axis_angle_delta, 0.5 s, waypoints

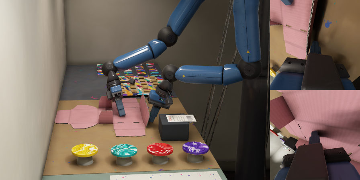R 506 -13 17, -23 53 -82, -2 -84 -54, 0. L 385 101 31, 34 -11 -93, -94 -1 -34, 0. Base. Camera 652 1876 717, -10 -95 -30, -99 11 0

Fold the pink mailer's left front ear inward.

right position: -0.6 0.0 -0.9; rotation: -0.50 0.86 0.11 1.2; gripper: 0.0
left position: 5.9 0.0 0.3; rotation: -0.41 0.90 -0.15 11.4; gripper: 0.1
base: 0.0 0.0 0.0
